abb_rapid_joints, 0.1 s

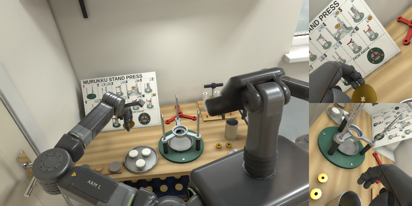R joints 79 75 -61 116 100 -66 -16, 437 -266 135, 0 0 -100, 57 82 0, 71, tips 15 4 124, 24 90 126, 6 90 125, -10 40 66, -21 39 59. L joints 112 48 -97 96 81 -60 32, 591 197 165, 0 0 -100, -94 34 0, 53, tips 15 -13 125, 23 -81 126, 6 -81 125, -10 -41 63, -22 -40 57. Torso joints 199. Base. Camera -173 287 794, 78 -23 -58, -36 -93 -11
T_ROB_R: MoveAbsJ [79.3,75.0,-60.9,116.5,100.1,-66.3,-15.8], vmax, fine, tool0;
T_ROB_R: g_MoveTo 71.2;
T_ROB_R: Set_thumb [15.2,3.8,124.3];
T_ROB_R: Set_index [23.8,89.9,125.7];
T_ROB_R: Set_middle [6.3,90.2,125.2];
T_ROB_R: Set_ring [-10.1,40.2,66.0];
T_ROB_R: Set_little [-21.0,39.5,59.4];
T_ROB_L: MoveAbsJ [112.1,48.4,-97.5,96.1,80.8,-59.5,32.1], vmax, fine, tool0;
T_ROB_L: g_MoveTo 52.7;
T_ROB_L: Set_thumb [15.3,-12.9,124.7];
T_ROB_L: Set_index [23.4,-80.7,125.6];
T_ROB_L: Set_middle [6.3,-80.6,125.4];
T_ROB_L: Set_ring [-9.9,-40.9,62.6];
T_ROB_L: Set_little [-21.6,-39.7,56.6];
Set_torso [199.4];
Set_base [0.0,0.0,0.0];

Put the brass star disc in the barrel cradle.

T_ROB_R: MoveAbsJ [79.0,75.0,-61.0,116.4,100.0,-66.1,-15.9], vmax, fine, tool0;
T_ROB_R: g_MoveTo 71.3;
T_ROB_R: Set_thumb [15.3,3.8,124.9];
T_ROB_R: Set_index [23.8,90.1,125.7];
T_ROB_R: Set_middle [6.3,90.4,125.2];
T_ROB_R: Set_ring [-10.2,40.3,65.5];
T_ROB_R: Set_little [-20.7,39.5,59.5];
T_ROB_L: MoveAbsJ [113.2,41.7,-96.7,96.5,78.9,-62.1,39.8], vmax, fine, tool0;
T_ROB_L: g_MoveTo 49.2;
T_ROB_L: Set_thumb [15.2,-15.3,124.6];
T_ROB_L: Set_index [23.3,-80.7,125.5];
T_ROB_L: Set_middle [6.3,-79.5,125.2];
T_ROB_L: Set_ring [-9.9,-41.1,62.5];
T_ROB_L: Set_little [-21.1,-39.7,57.3];
Set_torso [200.5];
Set_base [0.0,-0.1,0.0];
